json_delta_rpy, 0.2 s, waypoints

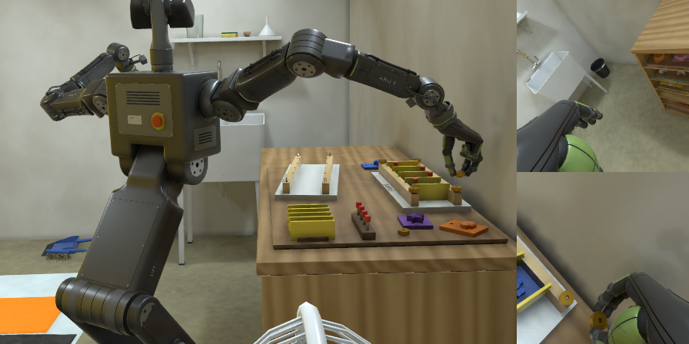R 169 -795 131, 1 0 -100, 71 -70 0, 19, tips 15 29 124, 24 63 125, 6 64 125, -10 43 56, -22 41 51. L 425 433 238, 0 0 -100, -100 0 0, 96, tips 15 12 123, 21 -106 124, 4 -106 125, -13 -107 122, -28 -104 102. Base. Camera -1314 -1103 445, 84 50 -21, 51 -86 -3

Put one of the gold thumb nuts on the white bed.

{"right": {"position": {"x": 0.0, "y": 0.4, "z": 0.4}, "rotation": {"roll": -0.1, "pitch": 0.5, "yaw": 0.5}, "grip": 0.04, "thumb": {"thumb_x": 0.6, "thumb_y": 11.8, "thumb_z": -3.0}, "index": {"index_x": -1.0, "index_y": -5.7, "index_z": -1.8}, "middle": {"middle_x": -0.1, "middle_y": -5.8, "middle_z": -2.1}, "ring": {"ring_x": -0.1, "ring_y": 0.3, "ring_z": -0.2}, "little": {"little_x": 0.7, "little_y": -0.9, "little_z": 0.9}}, "left": {"position": {"x": 0.6, "y": 0.8, "z": -0.5}, "rotation": {"roll": -0.1, "pitch": 0.1, "yaw": 0.0}}, "base": {"forward": 0.0, "left": 0.0, "turn_left": -0.1}}
